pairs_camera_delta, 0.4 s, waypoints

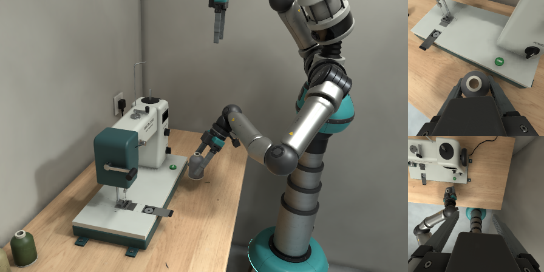R 52 -346 1166, -6 90 43, 21 -41 89, 80. L -34 111 1159, -57 81 15, -36 -40 84, 54. Camera 1492, 6 -90 -43

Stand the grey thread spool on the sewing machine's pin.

R: position x=+0 y=+0 z=+0 | L: position x=+0 y=-145 z=-42 rotation rx=-0.6 ry=+13.8 rz=+6.4 grip=-10
